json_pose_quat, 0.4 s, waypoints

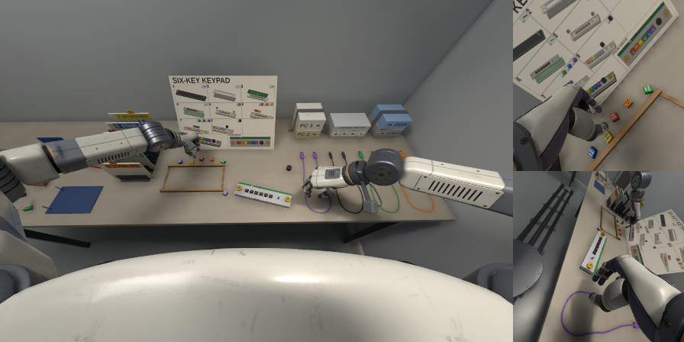R 361 -199 93, 0 0 -100, 29 96 0, 22, tips 15 29 124, 24 65 125, 6 66 125, -10 40 66, -21 39 59. L 578 262 48, 0 0 -100, -95 30 0, 12, tips 15 -28 125, 15 -65 125, 6 -44 74, -10 -40 66, -22 -39 60. Base. Head 0 58. Camera 119 0 629, 53 0 -85, 0 -100 0
{"right": {"position": [0.361, -0.199, 0.093], "rotation": [0.000, -0.149, -0.989, 0.000], "gripper": 0.022, "thumb": [0.015, 0.029, 0.124], "index": [0.024, 0.065, 0.125], "middle": [0.006, 0.066, 0.125], "ring": [-0.010, 0.040, 0.066], "little": [-0.021, 0.039, 0.059]}, "left": {"position": [0.578, 0.262, 0.048], "rotation": [0.000, 0.592, -0.806, 0.003], "gripper": 0.012, "thumb": [0.015, -0.028, 0.125], "index": [0.015, -0.065, 0.125], "middle": [0.006, -0.044, 0.074], "ring": [-0.010, -0.040, 0.066], "little": [-0.022, -0.039, 0.060]}, "base": [0.000, 0.000, 0.000], "head": [0.001, 1.013]}

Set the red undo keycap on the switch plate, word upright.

{"right": {"position": [0.361, -0.200, 0.093], "thumb": [0.014, 0.029, 0.124], "middle": [0.007, 0.066, 0.125], "ring": [-0.010, 0.040, 0.065]}, "left": {"position": [0.572, 0.248, 0.025], "rotation": [-0.001, 0.597, -0.802, -0.002], "thumb": [0.015, -0.027, 0.125], "middle": [0.006, -0.044, 0.075], "ring": [-0.010, -0.040, 0.067], "little": [-0.021, -0.039, 0.059]}, "head": [0.002, 1.013]}
